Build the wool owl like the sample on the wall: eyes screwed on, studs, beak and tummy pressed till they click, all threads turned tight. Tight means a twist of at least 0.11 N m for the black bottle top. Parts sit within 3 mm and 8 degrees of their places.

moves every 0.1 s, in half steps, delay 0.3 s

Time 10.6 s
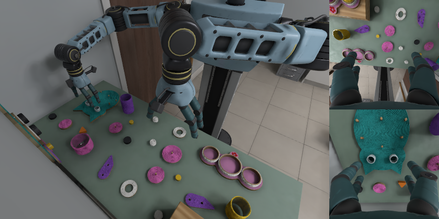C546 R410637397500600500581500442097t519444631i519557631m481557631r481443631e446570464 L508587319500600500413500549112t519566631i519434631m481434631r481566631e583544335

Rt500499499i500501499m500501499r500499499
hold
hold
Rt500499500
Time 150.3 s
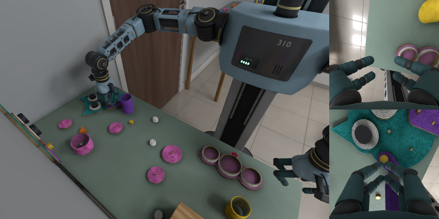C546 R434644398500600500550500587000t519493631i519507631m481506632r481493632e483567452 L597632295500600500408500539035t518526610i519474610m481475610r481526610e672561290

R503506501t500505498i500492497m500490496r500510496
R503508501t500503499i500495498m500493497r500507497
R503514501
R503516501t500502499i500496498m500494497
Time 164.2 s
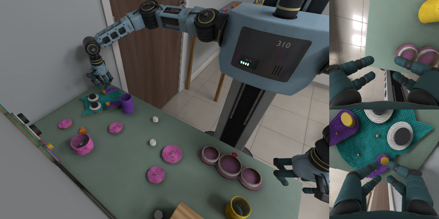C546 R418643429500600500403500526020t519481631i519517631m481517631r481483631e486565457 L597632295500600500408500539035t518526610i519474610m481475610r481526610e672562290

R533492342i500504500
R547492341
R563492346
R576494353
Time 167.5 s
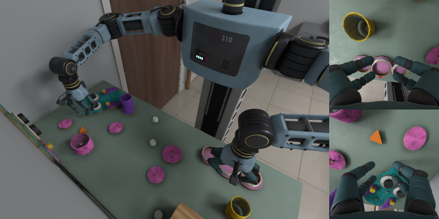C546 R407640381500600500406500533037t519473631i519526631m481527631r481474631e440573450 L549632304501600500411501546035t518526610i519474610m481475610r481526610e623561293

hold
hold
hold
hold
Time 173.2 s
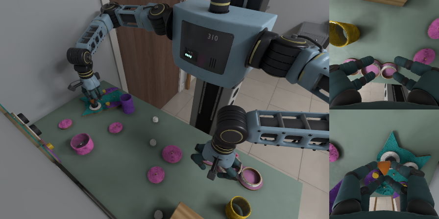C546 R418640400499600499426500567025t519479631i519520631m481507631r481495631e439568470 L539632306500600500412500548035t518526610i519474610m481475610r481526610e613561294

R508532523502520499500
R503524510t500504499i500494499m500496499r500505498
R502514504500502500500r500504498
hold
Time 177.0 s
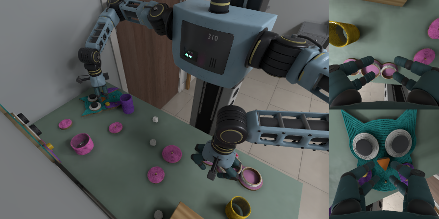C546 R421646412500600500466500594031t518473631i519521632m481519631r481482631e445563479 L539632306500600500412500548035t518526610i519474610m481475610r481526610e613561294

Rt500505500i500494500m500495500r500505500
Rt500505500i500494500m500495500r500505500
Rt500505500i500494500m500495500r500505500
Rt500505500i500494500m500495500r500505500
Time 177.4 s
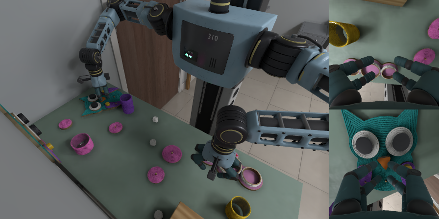C546 R422647412500600500466500594017t518480631i519513632m481513631r481488631e445563479 L539632306500600500412500548035t518526610i519474610m481475610r481526610e613561294

Rt500505500i500495500m500495500r500505500
Rt500505500
Rt500505500
Rt500505500
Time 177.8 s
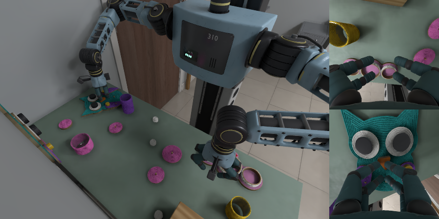C546 R422647412500600500466500594006t518485631i519508632m481508631r481492631e445563479 L539632306500600500412500548035t518526610i519474610m481475610r481526610e613561294

R500504500t500505500i500499499
R500508500t500502500i500498499m500497499r500503499
R499508498500508500500t500504498i500493497m500492497r500508497
R502506499500514500500t500505497i500491496m500490496r500510496
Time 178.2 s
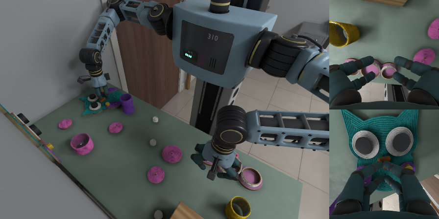C546 R422647412500600500466500594000t518491631i519505632m481507632r481493632e445563479 L539632306500600500412500548035t518526610i519474610m481475610r481526610e613561294

R502508499500514500500
R502510499m500490496
R502516499
R502522499
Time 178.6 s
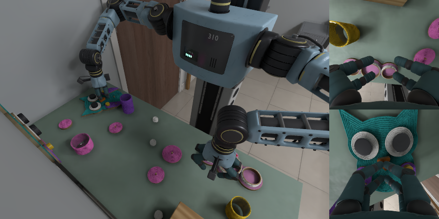C546 R422648412500600500470500595000t518492631i519504631m481506632r481494632e445564479 L540632306500600500412500548035t518526610i519474610m481475610r481526610e613561294

R502526499
R500532500
R500532500
hold
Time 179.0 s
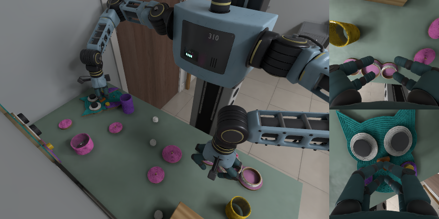C546 R422648412499600500473500596000t518493630i519505630m481506632r481494632e444564478 L540632306500600500412500548035t518526610i519474610m481475610r481526610e613561294

hold
hold
R501520502
R501508502
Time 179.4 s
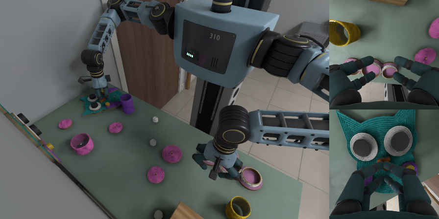C546 R422648412497600499473500596000t518493630i519505630m481506632r481494632e444564478 L540632306500600500412500548035t518526610i519474610m481475610r481526610e613561294

R501498502
R500490500
R500486500t500499500i500498499m500497497r500503497
R502480499t500492501i500509500m500508499r500492499
R503474501t500487500i500517500m500515499r500485499
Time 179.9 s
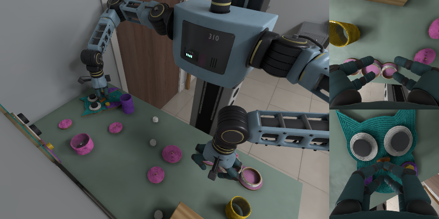C546 R422648412499600500473500596000t518493630i519505630m481506632r481494632e445564479 L540632306500600500412500548035t518526610i519474610m481475610r481526610e613561294

R497470495500506500500t500488501m500515500r500485500
R477470474500524500500t500492500
R454474448500546500500
R430482419500568500500t500487500i500514500m500514500r500486500
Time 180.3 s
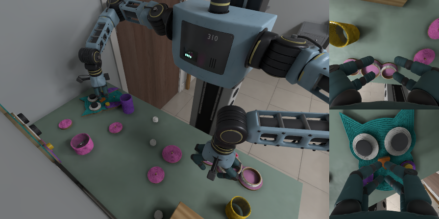C546 R422645411500600500472500596009t518486631i519511631m481511631r481489631e445563479 L539632306500600500412500548035t518526610i519474610m481475610r481526610e613561294

R412490399500584500500t500486500i500515500m500514500r500486500e444548399
R404496388500596500500e445546380
R399498384499600503500e453540369
R400498385499600503500e461534360
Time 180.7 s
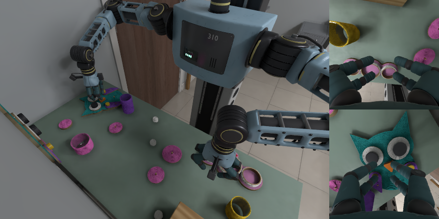C546 R415641404500600500493500600031t518476631i519523631m481523631r481477631e441567474 L539632306500600500412500548035t518526610i519474610m481475610r481526610e613561294

R405500390500596504500
R417508404500584504500m500501500
R433518420500570504500
R458526450499546503500
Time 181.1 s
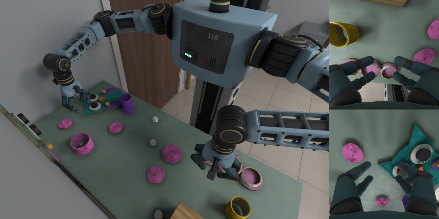C546 R398641386501600500547499588054t518465631i519535631m481535631r481465631e433574453 L539632306500600500412500548035t518526610i519474610m481475610r481526610e613561294

R478530476
R492522493
R498512501
hold
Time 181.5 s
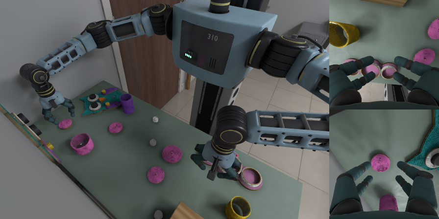C546 R386643371501600500580499561055t518465631i519535631m481535631r481465631e431577432 L539632306500600500412500548035t518526610i519474610m481475610r481526610e613561294

hold
hold
R502504504
R502510504
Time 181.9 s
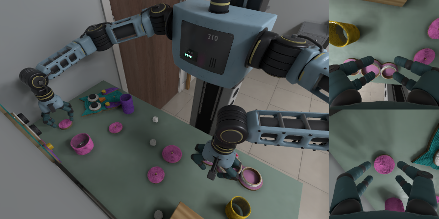C546 R385646370500600500582500558055t518465631i519535631m481535631r481465631e432579430 L539632306500600500412500548035t518526610i519474610m481475610r481526610e613561294

R501518506
R501524506
R502528504
R502528504
R503524501
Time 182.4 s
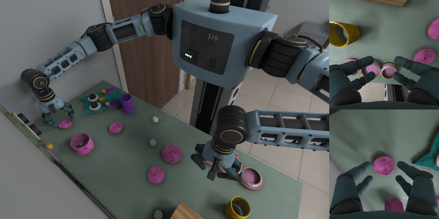C546 R385648371500600500582500558055t518465631i519535631m481535631r481465631e432579430 L539632306500600500412500548035t518526610i519474610m481475610r481526610e613561294

R503518501t500505500i500495500m500495500r500505500
R503510501
Rt500505500i500495500m500495500r500505500
Rt500505500i500495500m500495500r500505500
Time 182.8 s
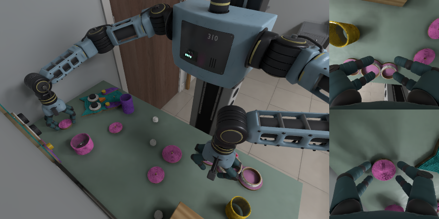C546 R385653371500600500582500558054t518465631i519535631m481535631r481465631e432581429 L539632306500600500412500548035t518526610i519474610m481475610r481526610e613561294

Rt500505500i500495500m500495500r500505500
Rt500501500i500499500m500499500r500505500
Rt500502499i500497499m500496499r500503499
Rt500505498i500492498m500491498r500508498
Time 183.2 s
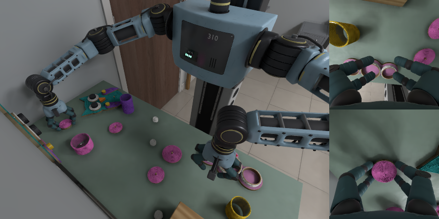C546 R385654371500600500582500558044t518470631i519530631m481531631r481469631e432581429 L540632306500600500412500548035t518526610i519474610m481475610r481526610e613561294

R501500502t500506499
R501488502
R505472504
R517448516
R536432533500502500500
R562432560500504500500
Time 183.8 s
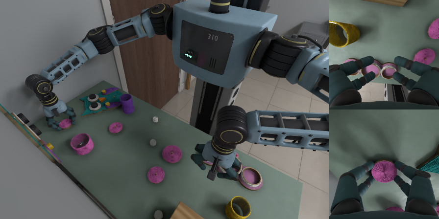C546 R385653371500600500582500558042t519471631i519529631m481530631r481471631e432581429 L539632306500600500412500548035t518526610i519474610m481475610r481526610e613561294

R586444585500506500500
R606464605502506499500
R614478612501506497500
R617490614501506497500
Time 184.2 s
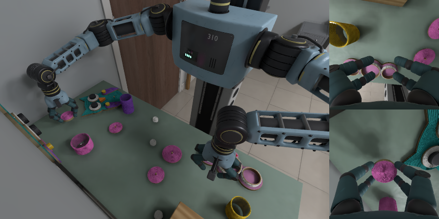C546 R391643377499600500582501557042t519472631i519529631m481530631r481471631e431577439 L539632306500600500412500548035t518526610i519474610m481475610r481526610e613561294

R617494614501506497500
R617500612501506497500
R612504608
R600512594503504496500
